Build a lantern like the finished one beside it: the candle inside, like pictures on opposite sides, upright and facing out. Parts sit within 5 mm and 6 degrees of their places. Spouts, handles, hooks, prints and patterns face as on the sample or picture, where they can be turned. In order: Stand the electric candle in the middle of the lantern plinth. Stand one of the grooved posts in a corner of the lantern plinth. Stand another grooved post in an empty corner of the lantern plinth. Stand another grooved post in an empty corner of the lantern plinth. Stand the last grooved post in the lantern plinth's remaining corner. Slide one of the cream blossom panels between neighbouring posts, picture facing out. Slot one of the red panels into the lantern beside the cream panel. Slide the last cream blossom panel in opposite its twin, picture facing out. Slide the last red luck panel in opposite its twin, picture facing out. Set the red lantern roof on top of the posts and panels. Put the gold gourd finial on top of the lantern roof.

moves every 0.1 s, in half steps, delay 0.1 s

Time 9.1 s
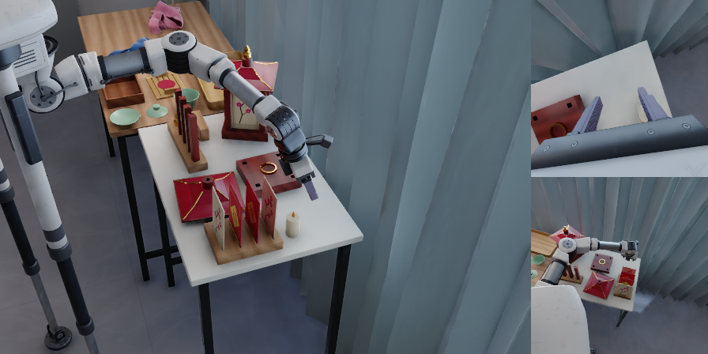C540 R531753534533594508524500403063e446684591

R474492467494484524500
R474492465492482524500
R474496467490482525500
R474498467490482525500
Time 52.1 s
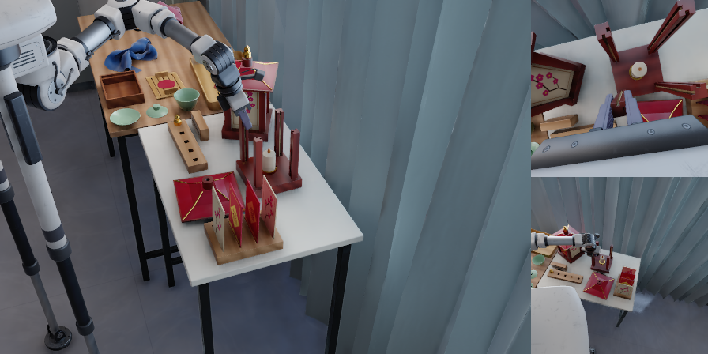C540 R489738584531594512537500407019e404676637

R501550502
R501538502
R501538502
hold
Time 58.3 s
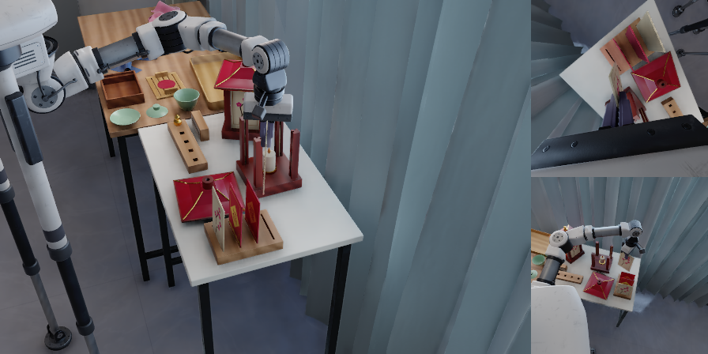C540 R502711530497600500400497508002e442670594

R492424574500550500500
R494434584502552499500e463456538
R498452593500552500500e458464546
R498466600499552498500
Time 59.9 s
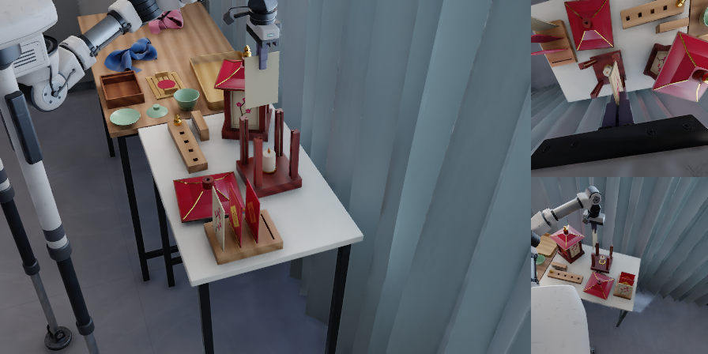C540 R499695589500600500462500593002e420663622

hold
R500514500501500497500
R500530500
R500538500
R500536500
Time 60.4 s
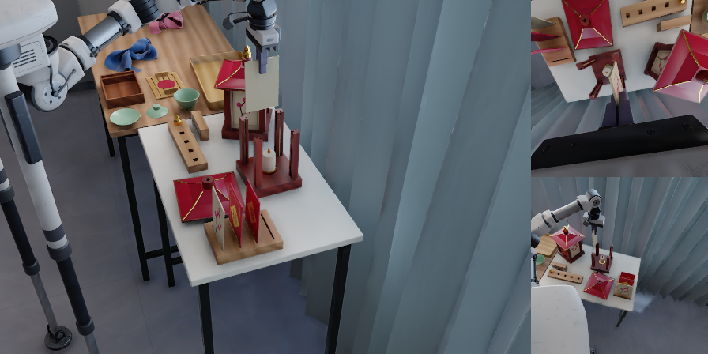C540 R499699589501600500462500593002e419664623

R500534500
R500536500
R502556499
R503574501
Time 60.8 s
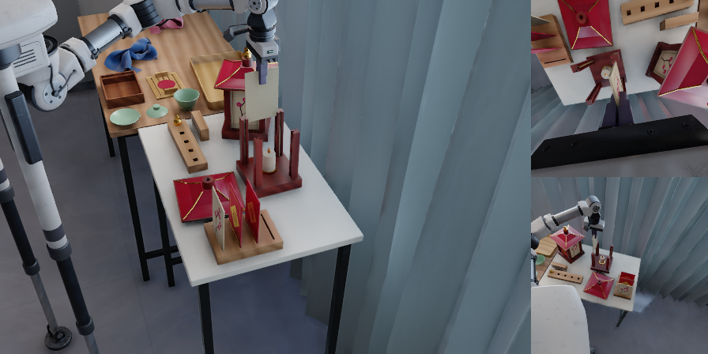C540 R499707588501600500462500593002e419668625

R501584502
R500586500
R500586500
R500584500
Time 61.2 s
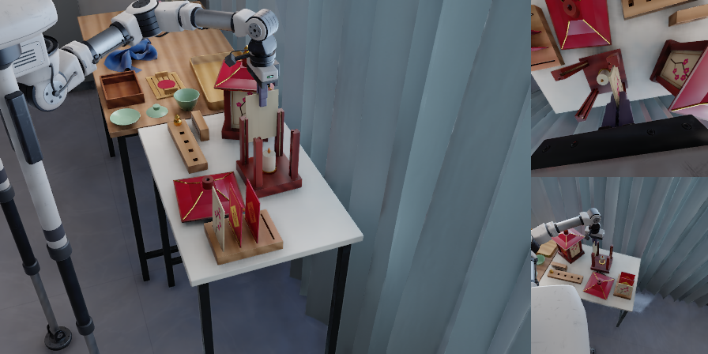C540 R499726588501600500462500593002e418677628

R500570500
R500554500
R500536500
R501522502
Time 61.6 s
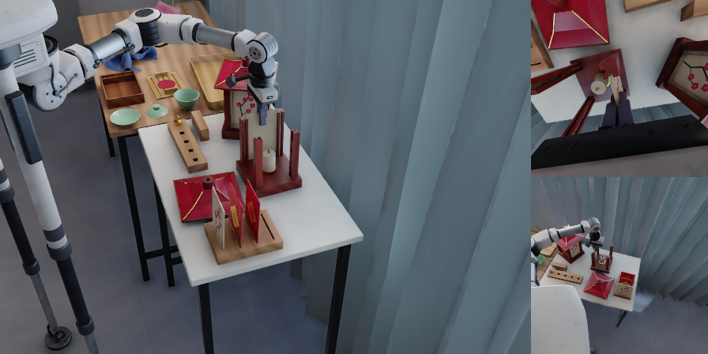C540 R499739588501600500462500593002e418685629

R500510500
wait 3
R500500500
hold
hold
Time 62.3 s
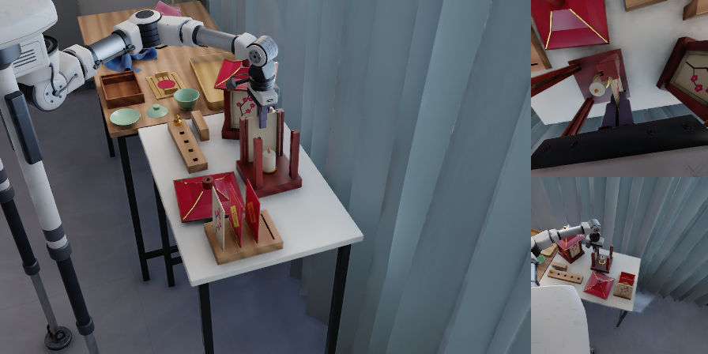C540 R499741588501600500462500593002e418686629

hold
R500500500500500500518
hold
hold
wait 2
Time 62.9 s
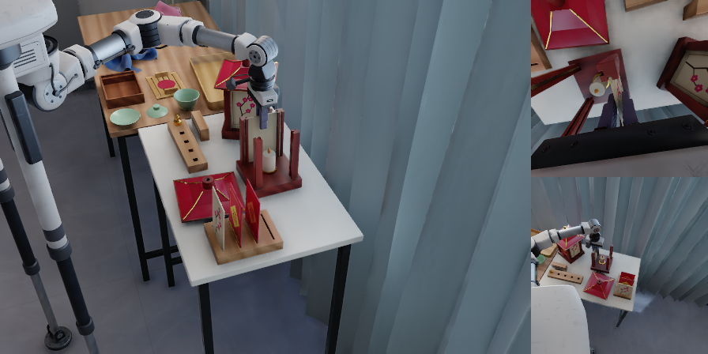C540 R499741588501600500462500593018e418686629

hold
R500496500
R500486500
R500470500
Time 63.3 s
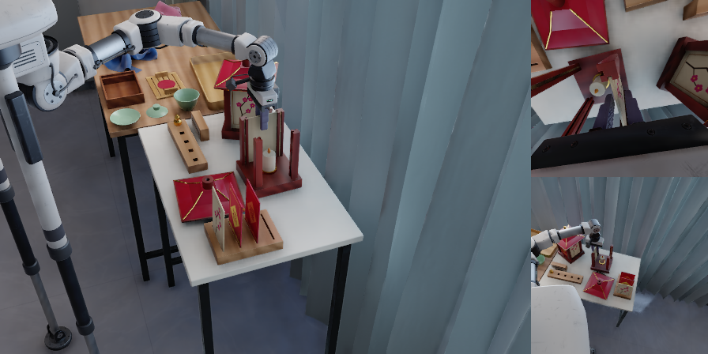C540 R499741588501600500462500593020e418686629

R500448500
R499436486500492500500
R493442449498470505500
R490460418496452512500
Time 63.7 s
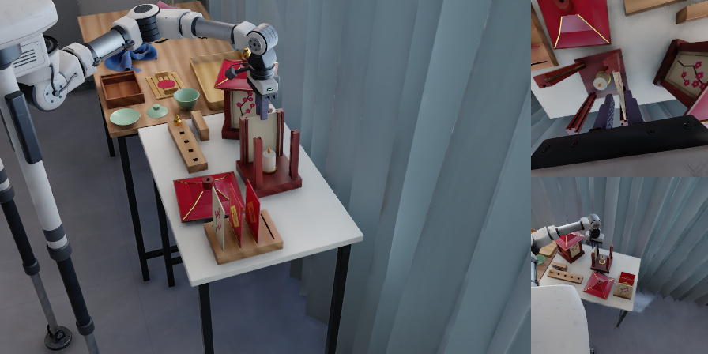C540 R499733588501600500462500592020e418681628

R491480400494442513500
R491494394492438514500
R490502392490436513500
R490504392487436511500
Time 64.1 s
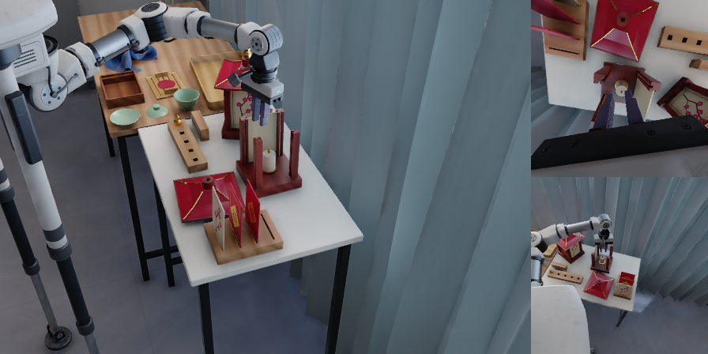C540 R497725567493600494427499568020e427677620

R490506392486436508500
R493506393485436506500
R495508393485436506500
R495510393484436504500
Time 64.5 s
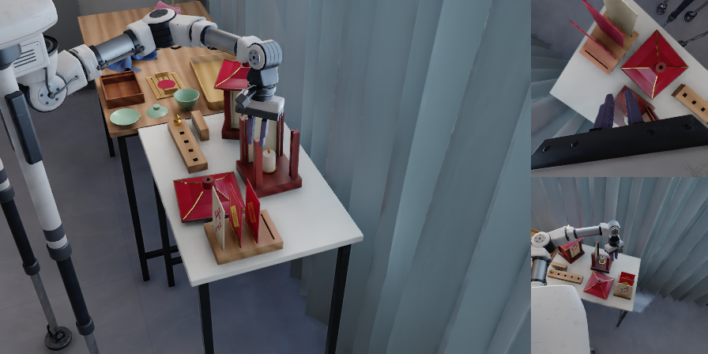C540 R496726546492598482405498532020e432679614

R495512393484436502500
R498514400485442499500
R499520421487454499500
R499524447491468499500
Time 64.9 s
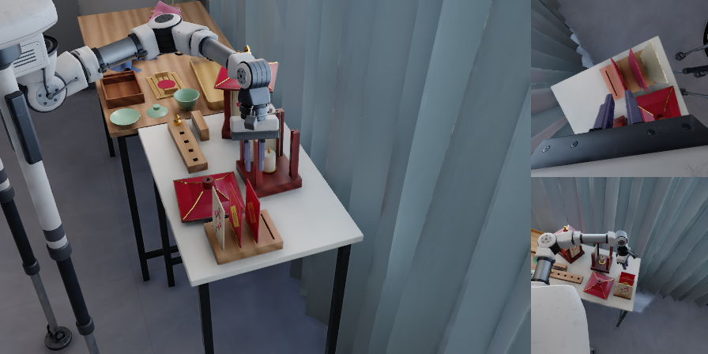C540 R495729520502595468402496481020e436680609

R499526475496484500500
R500522494
R501512502
hold
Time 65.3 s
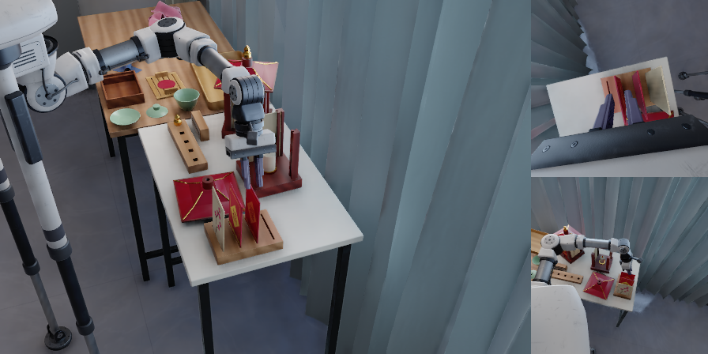C540 R494734513507593465406495467020e438682607

hold
R500500500
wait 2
R500514500499498498500
R500530500
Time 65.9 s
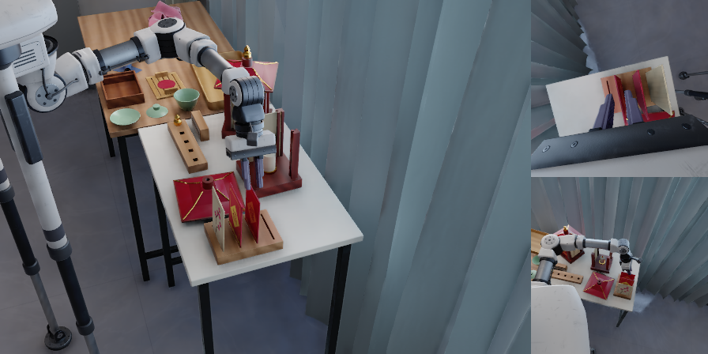C540 R494735513508593465406495467020e437682607

R500544500
R500550500
R500544500
R500534500
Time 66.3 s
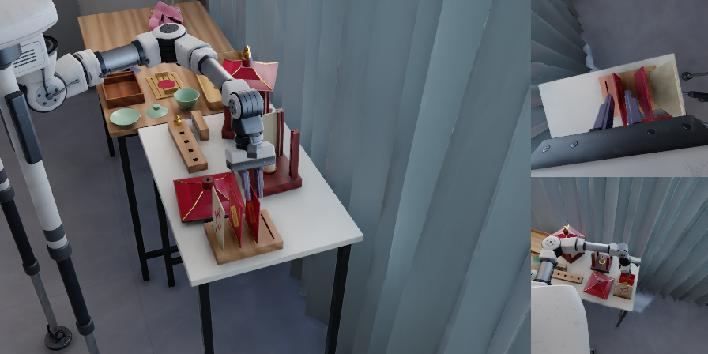C540 R494743513508593465406496466020e438686608

R500518500
R500506500
hold
R498500501500500500480
hold
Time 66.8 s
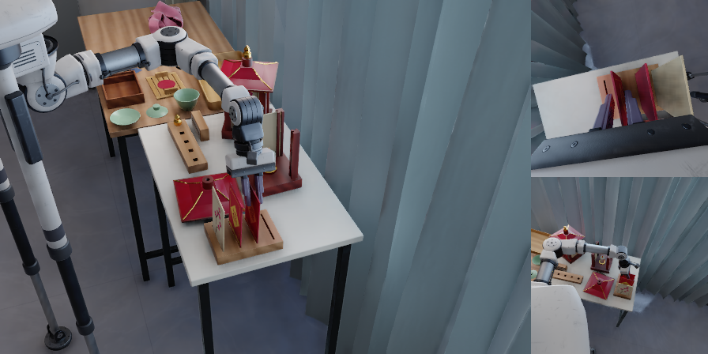C540 R494748513508593465406496466020e438688608

R500500500
hold
hold
hold
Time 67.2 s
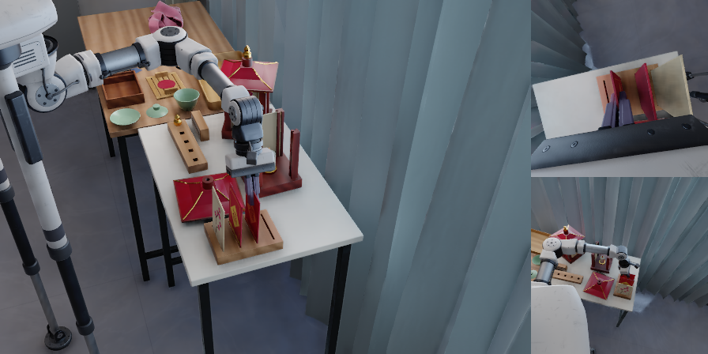C540 R494748513508593465406496466002e438688608

hold
R500492500
R500482500
R500468500
R499454503
R496436512
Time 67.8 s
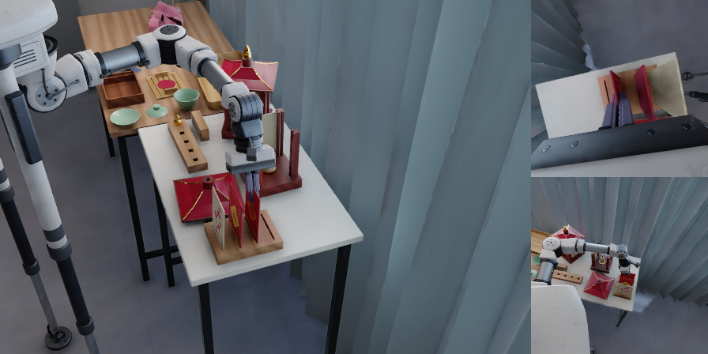C540 R494744513508593465406496466002e437687608

R492424524
R490416536
R491414542
R491414549500500500500
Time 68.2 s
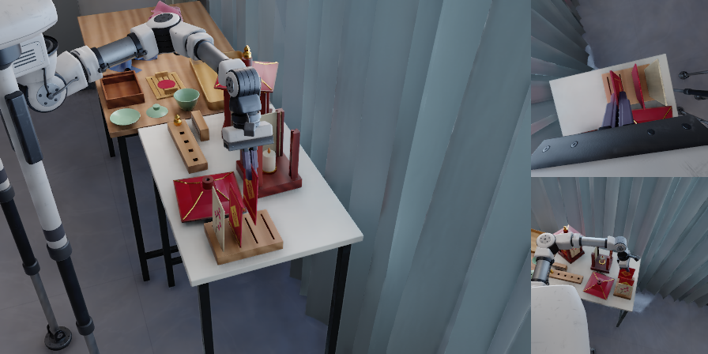C540 R493728518509593465406496466002e434679611

R492416552
R495422558
R497428563502498499500
R498434572501498497500
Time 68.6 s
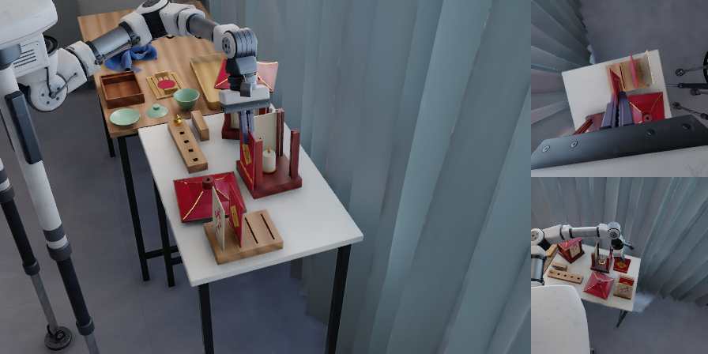C540 R491710530509593465406496466002e428671617

R498440578
R503450585500498500500
R507458590502496499500
R506464592501496497500
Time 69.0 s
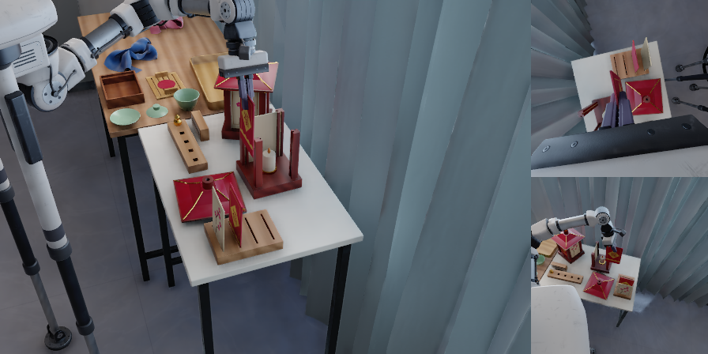C540 R491698544511593465406498465002e419667624

R504470588501498497500
R505482573501498497500
R504498554
R503512529
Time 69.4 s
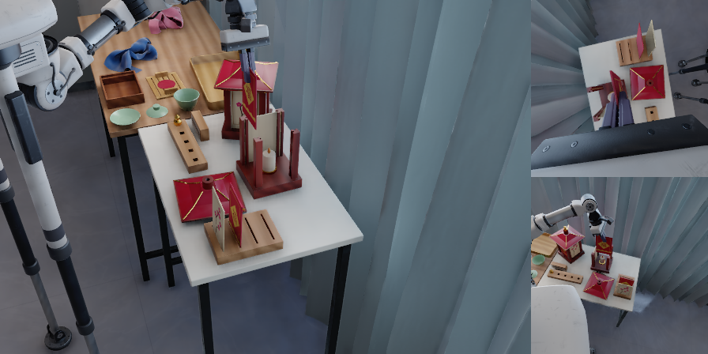C540 R492691565513593466407500462002e412666630

R502520510
R500516500
hold
hold
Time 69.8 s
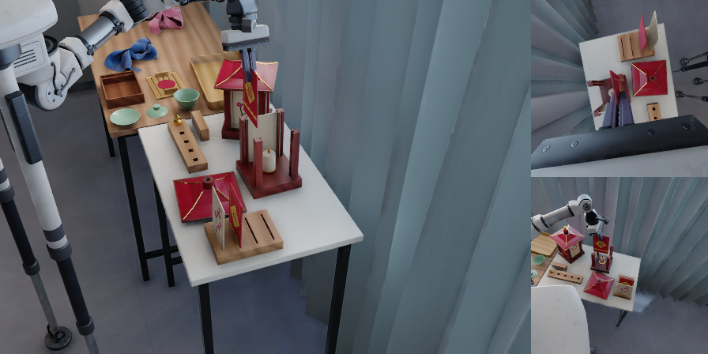C540 R492693569514593466407500462002e410668631

hold
hold
R500516500
R500530500501500502500
R501536502
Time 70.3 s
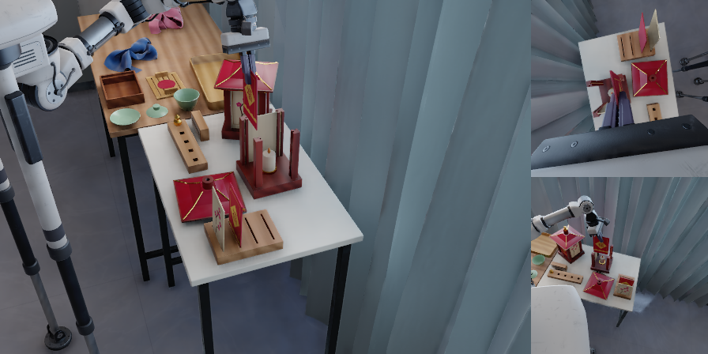C540 R492696569513593467407500462002e410669632

R500536500
R500534500
R500538500
R498556501
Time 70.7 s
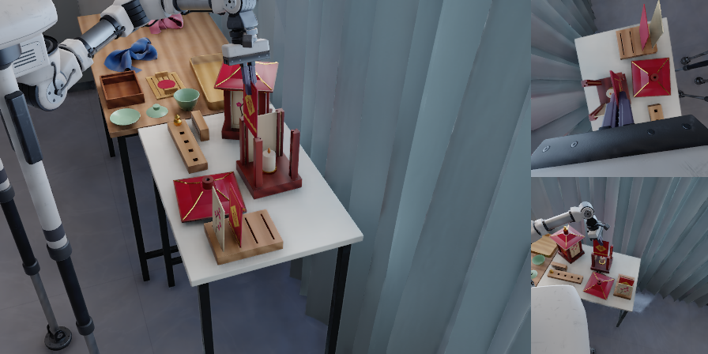C540 R492704569513593467407499462002e410673633

R498574501
R501582502
R501586502e500548506
R500586500e497552508
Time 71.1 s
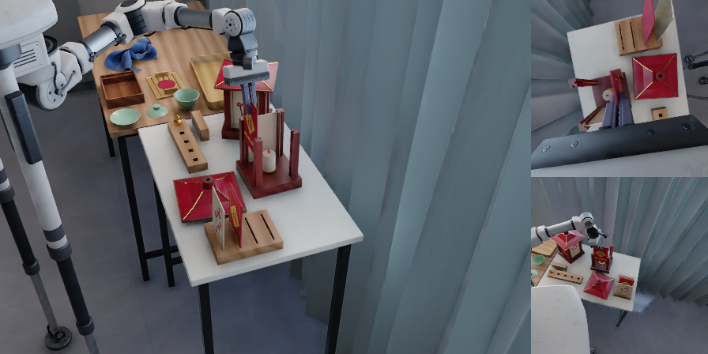C540 R492720569513593467407499462002e409680635

R498584501
R498570501
R498556501
R501538502501498502500
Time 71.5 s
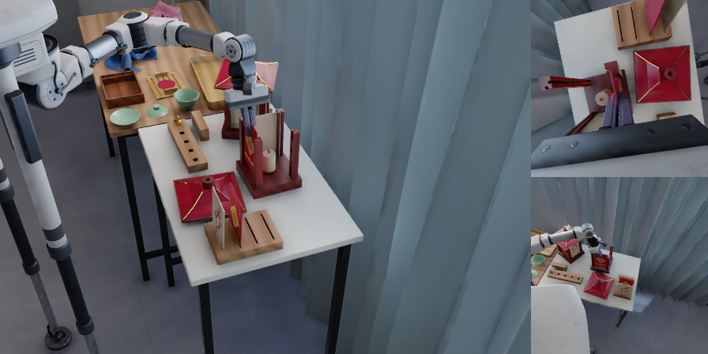C540 R492737569513593467407500462002e408690636

R501522502
R500510500
R498504501
hold
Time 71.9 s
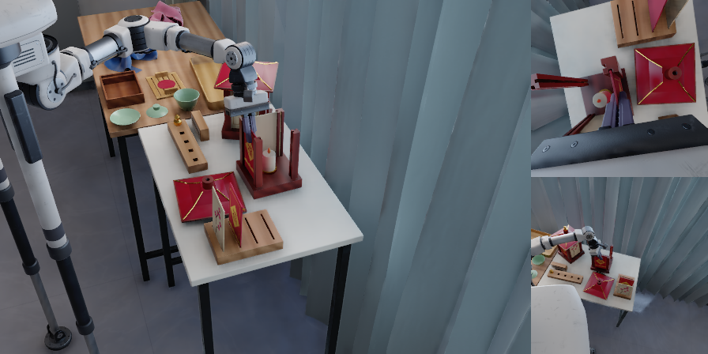C540 R492741569513593466408499462002e408693636

hold
R500500500500500500500
hold
hold
hold
R500500500500500500518
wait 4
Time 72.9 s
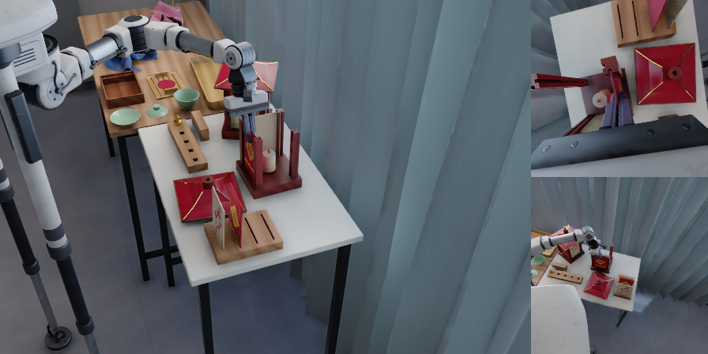C540 R492741569513593466408500462002e408693637

hold
hold
R500490500501500502500
R500478500
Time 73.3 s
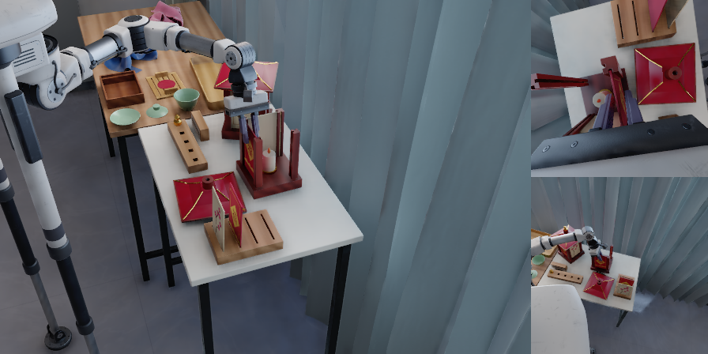C540 R492741569513593466408500462020e408693637

R500456500
R499436498
R492434473
R481448441498502501500
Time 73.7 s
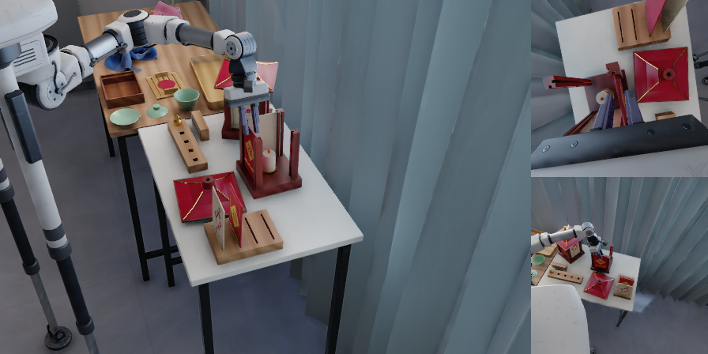C540 R492732569513593467408499462020e408688636

R476468417
R473482410496502500500
R472492406496502500500
R471496404496502501500
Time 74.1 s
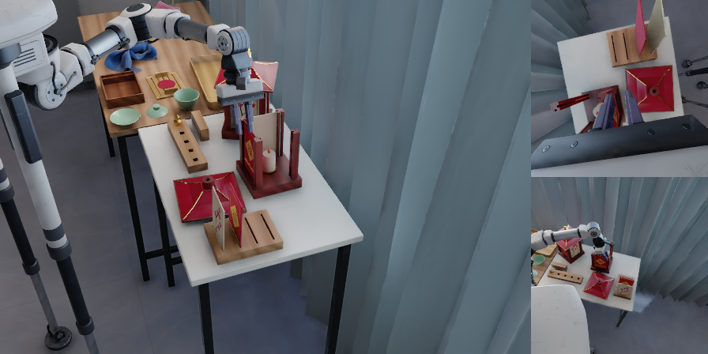C540 R488724553512593465407498463020e413683633

R471498404496502501500
R472500406496502500500
R472504406496502500500
R471508404496502501500
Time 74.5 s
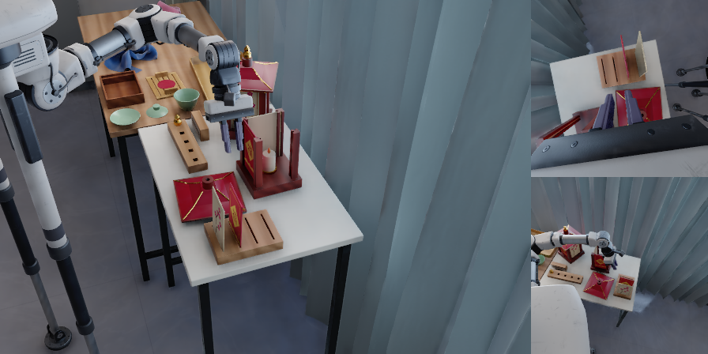C540 R481723532511592462407497464020e421681626

R472514406496502501500
R473520410496502500500
R479530431
R487538456
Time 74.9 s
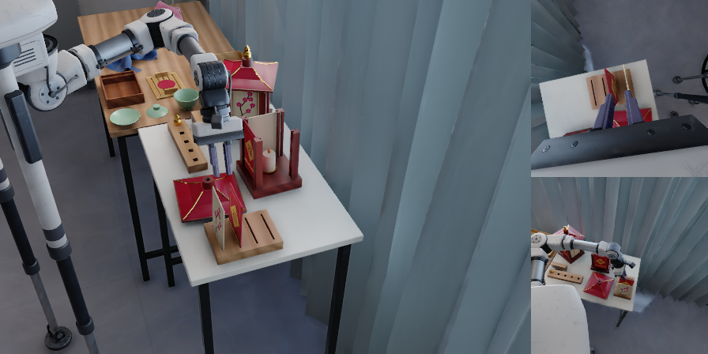C540 R475726512510591460406495466020e431680616

R494536479498500501500
R497528493
R500518500
hold
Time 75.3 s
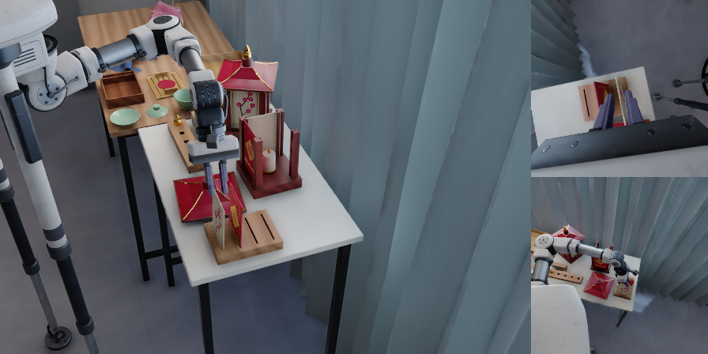C540 R473734505510591459406495466020e434683613

hold
hold
R500500500
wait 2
R500514500500502500500
R500530500e501522502
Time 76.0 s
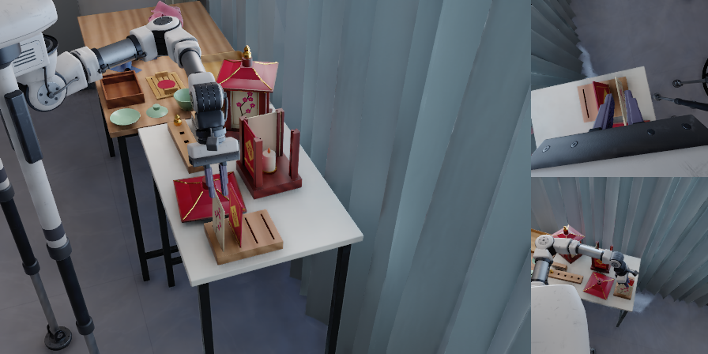C540 R473734505510591459406495466020e434683613

R500544500e501528502
R500550500e501532502
R500544500e501526502
R500534500500500500480e502514499
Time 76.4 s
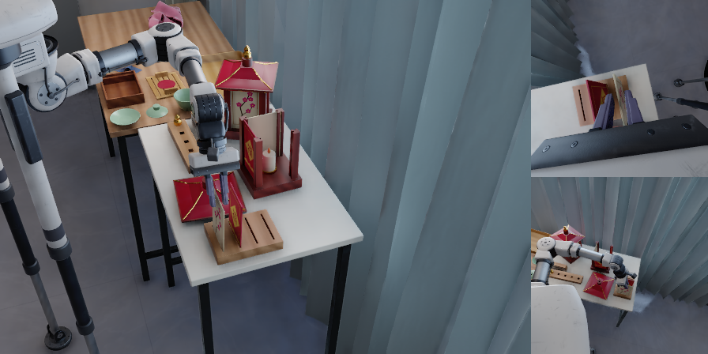C540 R473743505510591459406495467020e434689613

R501520502
hold
R500500500
hold
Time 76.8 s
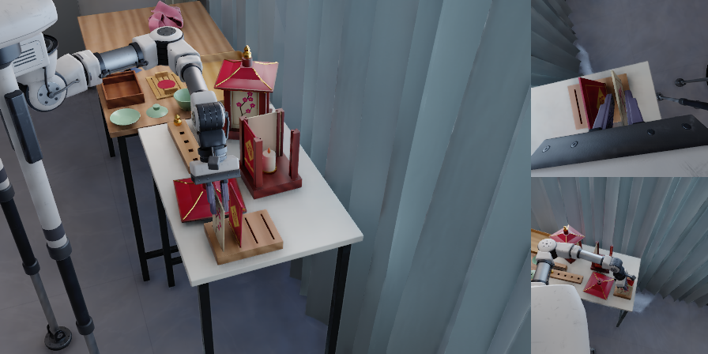C540 R474748505510591459406495467020e434691613

hold
hold
R500492500
R500484500
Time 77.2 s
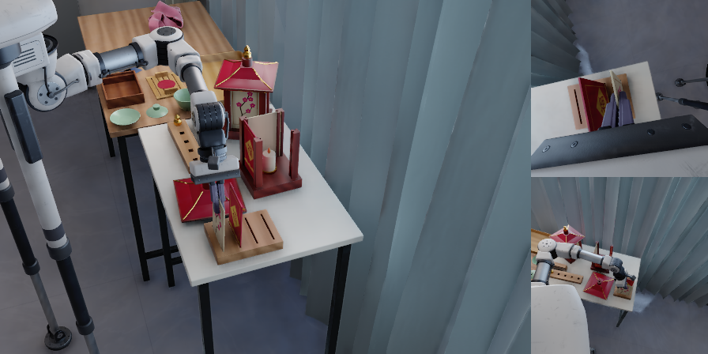C540 R473748505510591459406495467002e434691613

R500468500
R500452500
R501432502
R501414502500498500500
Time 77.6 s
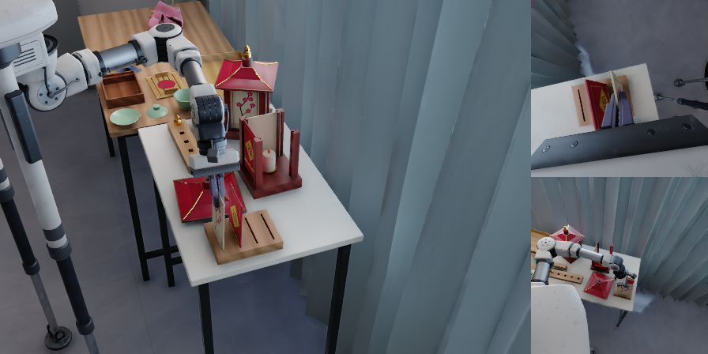C540 R473741505510591459406495467002e434688613

R504402505500496500500
R507396508500492500500
R510396515500486500500
R515398522499482498500
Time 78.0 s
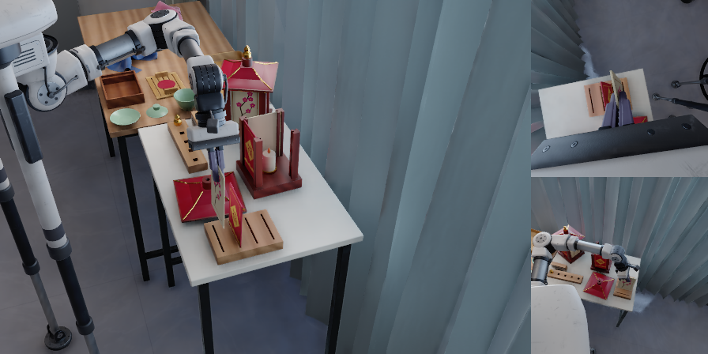C540 R474720507511591459407495463002e433677613

R523402532499476498500
R529406540500466500500
R538418554500454500500
R547432565502446499500
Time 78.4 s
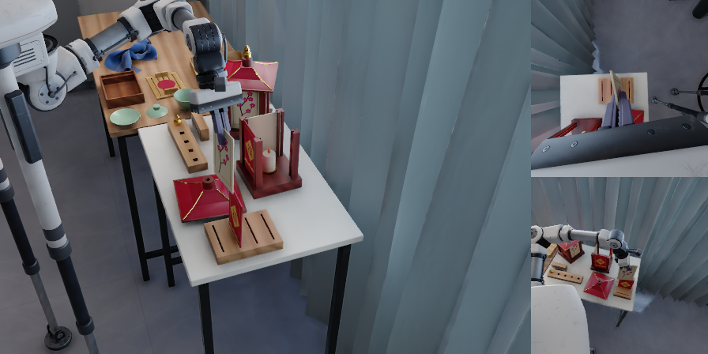C540 R479699513519591462416495446002e428665614

R553450576502440499500e477472511
R555468581502436499500e485492512
R556488583502434499500e493504509
R554496584504434499500e496504506
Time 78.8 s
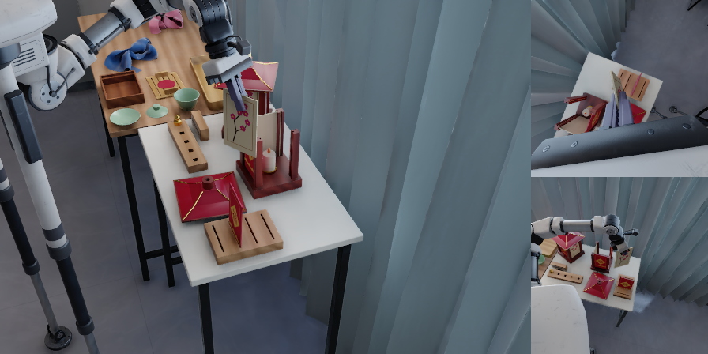C540 R490687530533591475447496415002e422657617

R554502584504434499500e498498501
R552504585504434499500e506506498
R552506583502434499500e509506495
R548510580502436499500e506494489
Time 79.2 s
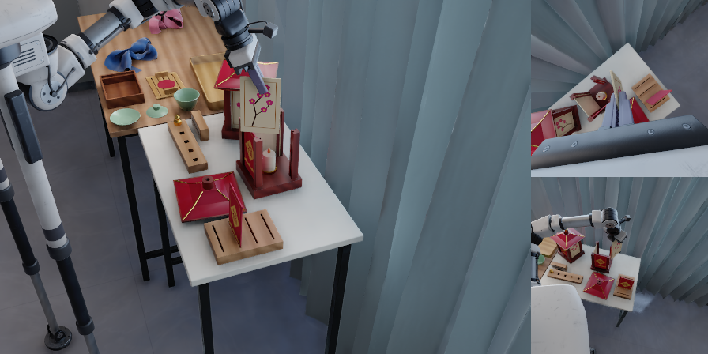C540 R502687548541591496495498400002e422658618

R540514568502446499500
R529520551502460499500
R517524528502478499500
R505524507
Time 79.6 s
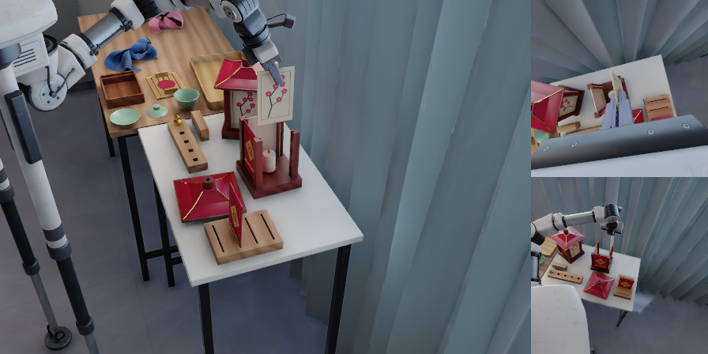C540 R511690563539591514535499406002e424658616

R499516498
hold
hold
R500500500
